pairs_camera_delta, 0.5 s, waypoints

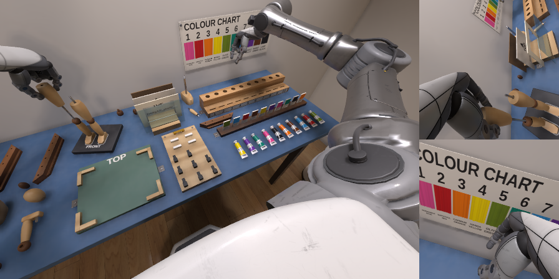R 118 -387 732, -33 66 68, -33 -75 57, 19, tips 14 26 134, 16 76 136, 6 47 80, -11 44 71. L -470 -142 451, -35 44 83, -41 72 -56, 17, tips 15 -27 134, 16 -72 135, 7 -48 68, -12 -47 60. Base. Head -27 52. Camera 507, 0 -61 -79

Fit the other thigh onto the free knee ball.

R: position x=+0 y=+0 z=+0 grip=-1 thumb thumb_x=+0 thumb_y=+0 thumb_z=+0 index index_x=+0 index_y=+0 index_z=+0 middle middle_x=+0 middle_y=+0 middle_z=+0 ring ring_x=+0 ring_y=+0 ring_z=+0 | L: position x=+0 y=+37 z=+48 grip=-15 thumb thumb_x=-1 thumb_y=-14 thumb_z=-3 index index_x=+2 index_y=+12 index_z=-4 middle middle_x=+0 middle_y=+0 middle_z=+0 ring ring_x=+0 ring_y=+0 ring_z=+0 | base forward=+0 left=+0 turn_left=+0.0
